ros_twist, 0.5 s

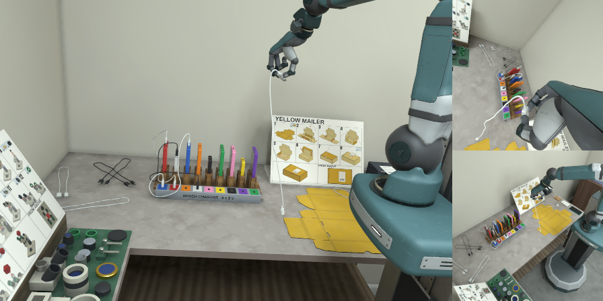R 286 -369 512, -16 8 -98, 62 -77 -16, 4, tips 19 33 107, 19 59 109, 6 45 63. Base. Camera 540 741 707, -9 -93 -37, -99 6 10

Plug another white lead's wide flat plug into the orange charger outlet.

twist: {linear: {x: 0.000, y: 0.000, z: 0.000}, angular: {x: 0.00, y: 0.00, z: 0.00}}
gripper: {position: 0.000}
thumb: {thumb_x: 0.000, thumb_y: 0.000, thumb_z: 0.000}
index: {index_x: 0.000, index_y: 0.000, index_z: 0.000}
middle: {middle_x: 0.000, middle_y: 0.000, middle_z: 0.000}
cmd_vel: {linear: {x: -0.001, y: 0.000}, angular: {z: 0.000}}
